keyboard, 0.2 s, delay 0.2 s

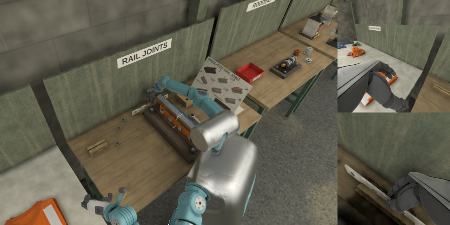R -29 1279 1265, -2 96 -29, -66 20 72, 4, tips 15 35 124, 24 55 125, 7 53 126. L -212 1027 433, -12 71 70, 98 0 18, 72, tips 16 -3 124, 23 -90 126, 6 -90 126. Base. Camera 1329, 6 74 67, 100 -8 0

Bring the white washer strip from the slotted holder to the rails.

R> x4 thumb 1 6 -2 index 0 -1 -1 middle -1 -2 -2
